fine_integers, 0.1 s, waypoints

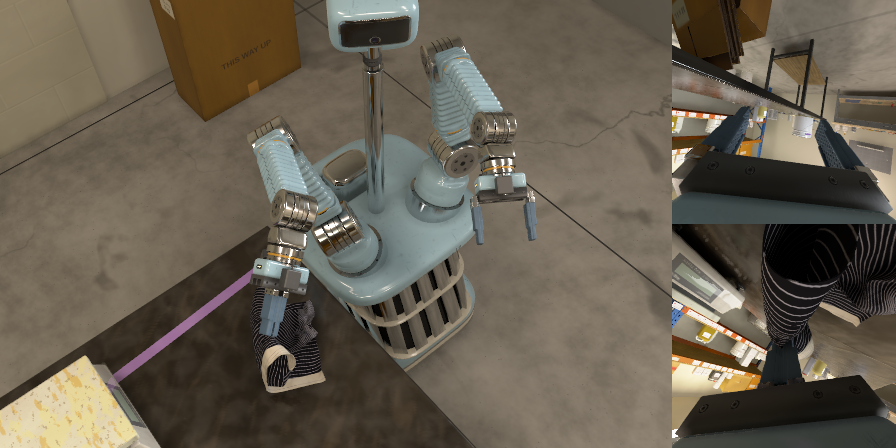R 363 -577 1018, 52 -70 -49, 33 70 -64, 2. L 487 -87 996, 72 -50 -47, 57 82 0, 93. Camera 1017 -846 2250, -50 33 -80, 62 78 -6
36277,-57720,101838,1286,22662,-10147,239,48675,-8743,99629,6244,19882,-3751,9292

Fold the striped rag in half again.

37936,-53969,99619,-178,22374,-12234,314,48647,-8687,99639,6275,19824,-3807,9292
